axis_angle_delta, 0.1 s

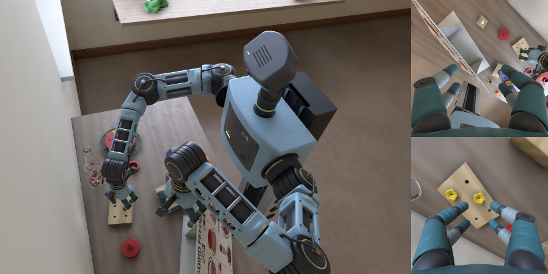R 511 -84 78, -1 0 -100, -60 80 0, 35, tips 18 -26 131, 19 26 131, -19 25 131, -19 -26 131. L 381 170 409, 0 0 -100, 52 -86 0, 72, tips 19 44 131, 19 -44 131, -19 -44 131, -19 44 131. Base. Camera 539 503 1162, -32 -55 -77, -91 40 10

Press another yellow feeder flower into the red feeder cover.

right position: 0.3 0.4 -0.1; rotation: 0.28 -0.56 0.78 0.9; gripper: 3.5; thumb: 0.0 -0.1 0.0; index: 0.0 0.1 0.0; middle: 0.0 0.0 0.0; ring: 0.0 0.0 0.0
left position: 0.0 -0.1 0.0; gripper: 7.2; thumb: 0.0 0.0 0.0; index: 0.0 0.0 0.0; middle: 0.0 0.0 0.0; ring: 0.0 0.0 0.0
base: 0.0 0.0 0.0
